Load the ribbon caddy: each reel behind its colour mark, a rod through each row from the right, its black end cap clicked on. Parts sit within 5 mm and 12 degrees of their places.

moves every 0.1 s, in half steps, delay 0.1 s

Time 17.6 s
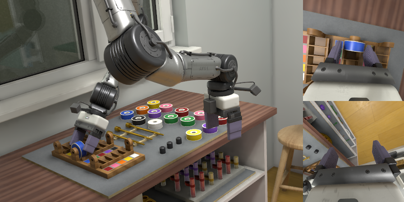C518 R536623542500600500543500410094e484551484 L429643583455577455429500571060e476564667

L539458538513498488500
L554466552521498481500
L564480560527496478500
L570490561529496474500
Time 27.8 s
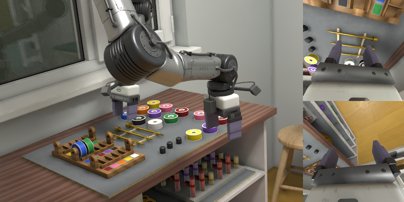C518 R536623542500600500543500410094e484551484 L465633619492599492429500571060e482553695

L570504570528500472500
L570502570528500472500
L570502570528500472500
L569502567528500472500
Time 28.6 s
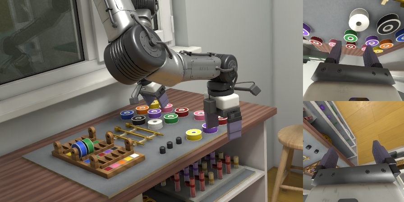C518 R536623542500600500543500410094e484551484 L495634649532589532429500571060e487548702

L569498567528500472500e522496505
L567500566525500472500
L567504563524500474500
L551514551519500480500
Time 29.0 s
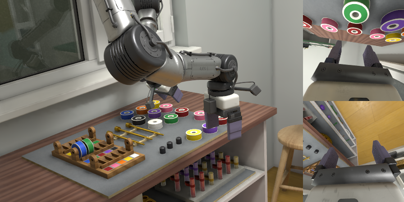C518 R536623542500600500543500410094e484551484 L510634664549573548429500571060e491547703

L532528530513500488500
L513534514505500494500
L503528504
L500516500
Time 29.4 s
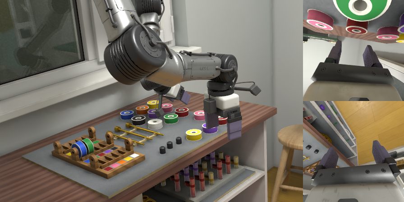C518 R536623542500600500543500410094e484551484 L516639670554565554429500571060e492549701

L500506500
hold
hold
L500516500
L500532500
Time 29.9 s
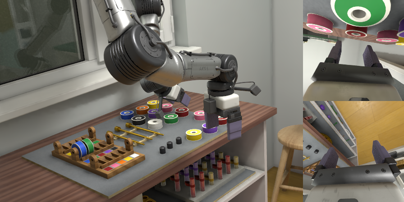C518 R536623542500600500543500410094e484551484 L516641670554565554429500571060e492550699

L498540499
L498540499
L500532500
L500520500
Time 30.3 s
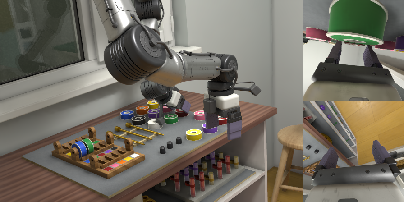C518 R536623542500600500543500410094e484551484 L515647670554565554429500571060e491553694

L499510502
hold
hold
L501498498500500500489
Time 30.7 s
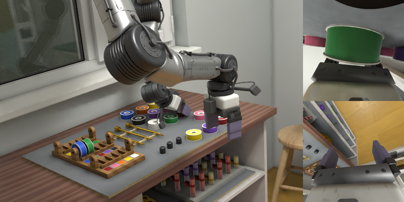C518 R536623542500600500543500410094e484551484 L516651670554565554429500571060e491555692

hold
L500500500
hold
hold
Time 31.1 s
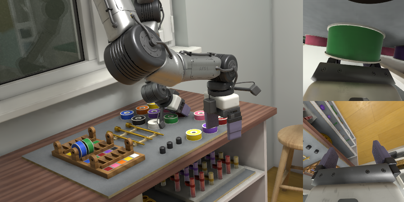C518 R536623542500600500543500410094e484551484 L516651670554565554429500571053e491554692

hold
L500498500500500500494
L500484500
L498464499
L487444491495500504500
L474434476490500511500
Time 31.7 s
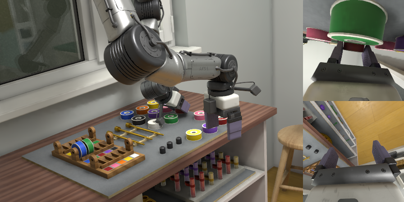C518 R536623542500600500543500410094e484551484 L515646669554565554429500571053e491553695

L457452458485500517500e501478530
L444478442479500523500
L437492434473500527500
L436494436473500527500
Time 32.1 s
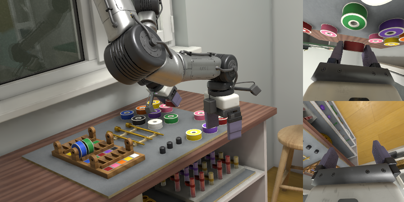C518 R536623542500600500543500410094e484551484 L505637659544579544429500571053e491548701

L437496439473500527500
L437496439473500527500
L437494439475500528500
L437494439475500528500
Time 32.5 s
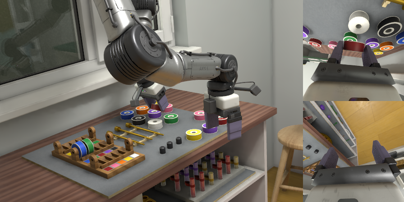C518 R536623542500600500543500410094e484551484 L492636646527593527429500571053e488548701

L438494437472500528500
L437492439472500528500
L439492440473500527500
L439492440473500527500
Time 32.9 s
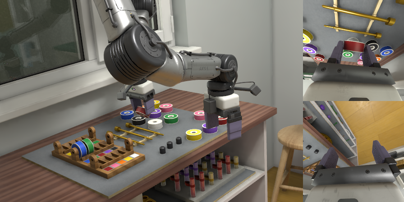C518 R536623542500600500543500410094e484551484 L478635633507599507429500571053e485549700

L437492439475500528500
L437490439475500528500
L436490436473500527500
L436490436473500527500
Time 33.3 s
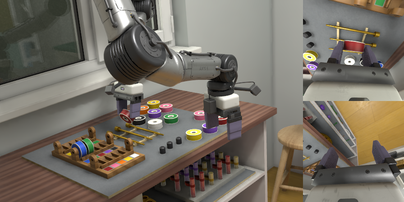C518 R536623542500600500543500410094e484551484 L465633619487598488429500571053e483551697

L436490436473500527500
L434492435473500527500
L436496436475500528500
L436498436475500528500
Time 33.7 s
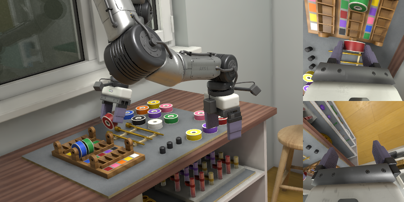C518 R536623542500600500543500410094e484551484 L451631605469590469429500571053e482554692

L442508441477500524500
L450522452481500520500
L468534470487500512500
L485538486495500506500
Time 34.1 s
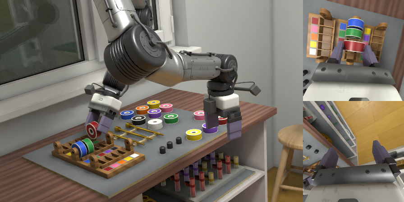C518 R536623542500600500543500410094e484551484 L440634593456578455429500571053e482559684

L493532496
L499522497
L498510499
hold
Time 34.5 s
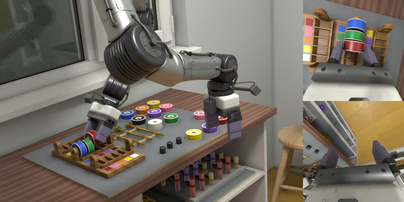C518 R536623542500600500543500410094e484551484 L438640592454576454429500571053e482561678

hold
L500506500
L500512500
L500514500
L500514500
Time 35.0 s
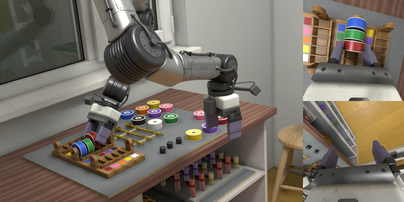C518 R536623542500600500543500410094e484551484 L438641592454576454429500571053e483561677

L500512500
L500510500
L502506501
hold
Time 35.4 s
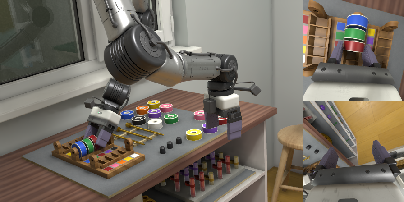C518 R536623542500600500543500410094e484551484 L438644592454576454429500571053e483562676

hold
hold
L500500500500500500510
L500500500500500500507
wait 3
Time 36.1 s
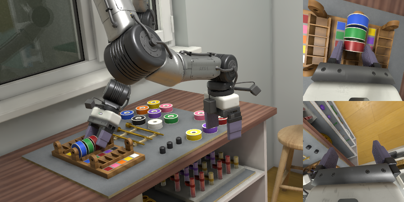C518 R536623542500600500543500410094e484551484 L438644592454576454429500571056e483562676

hold
L501490503
L505474507
L517460520505502496500
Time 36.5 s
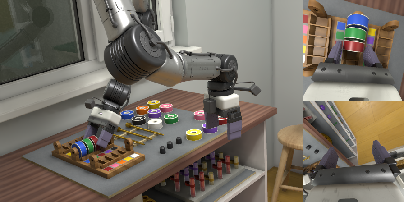C518 R536623542500600500543500410094e484551484 L438644592454576454429500571060e483562676

L532456534512502486500
L544462550518502478500
L549478559523500473500
L551490562526500471500
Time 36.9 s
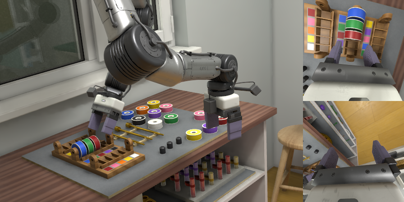C518 R536623542500600500543500410094e484551484 L444635599461584461430500572060e482558686

L549494563526502471500
L545496566526502471500
L544498567526502471500
L543500569526502471500
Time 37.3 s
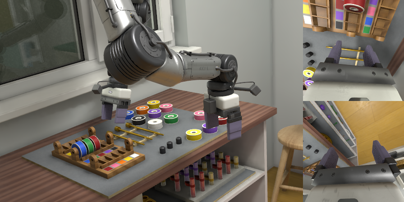C518 R536623542500600500543500410094e484551484 L455633613480596479431501572060e480553694

L543502569526502471500
L541504570526502471500
L539504569526502471500
L539502569526502471500
